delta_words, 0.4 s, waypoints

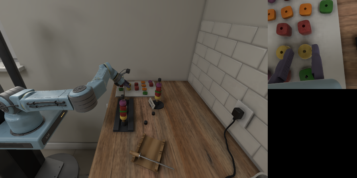R -36 450 819, 73 67 10, 14 0 -99, 40. Camera 503, 0 50 87, 100 -1 0

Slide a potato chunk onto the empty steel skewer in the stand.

R right 3 down 24 away 3 tipright 1
